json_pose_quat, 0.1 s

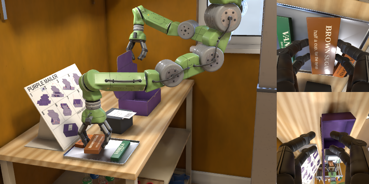R 607 -190 237, -1 34 -94, -100 1 2, 30, tips 18 -23 146, 18 23 146, -18 23 146, -18 -22 146. L 519 507 46, 0 1 -100, 98 19 0, 53, tips 19 34 146, 18 -34 146, -18 -34 146, -18 35 146. Base. Camera -104 1612 656, 35 -89 -31, -93 -35 -4
{"right": {"position": [0.607, -0.190, 0.237], "rotation": [0.117, -0.691, 0.702, 0.129], "gripper": 0.030, "thumb": [0.018, -0.023, 0.146], "index": [0.018, 0.023, 0.146], "middle": [-0.018, 0.023, 0.146], "ring": [-0.018, -0.022, 0.146]}, "left": {"position": [0.519, 0.507, 0.046], "rotation": [0.000, -0.635, -0.772, -0.003], "gripper": 0.053, "thumb": [0.019, 0.034, 0.146], "index": [0.018, -0.034, 0.146], "middle": [-0.018, -0.034, 0.146], "ring": [-0.018, 0.035, 0.146]}, "base": [0.000, 0.000, 0.000]}

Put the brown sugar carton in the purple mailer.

{"right": {"position": [0.607, -0.191, 0.237], "thumb": [0.018, -0.022, 0.147], "index": [0.018, 0.024, 0.147], "middle": [-0.018, 0.022, 0.146], "ring": [-0.018, -0.022, 0.147]}, "left": {"position": [0.516, 0.474, 0.090], "rotation": [0.000, -0.642, -0.767, -0.002], "gripper": 0.038, "thumb": [0.019, 0.023, 0.144], "index": [0.018, -0.018, 0.143], "middle": [-0.018, -0.018, 0.143], "ring": [-0.018, 0.019, 0.143]}}
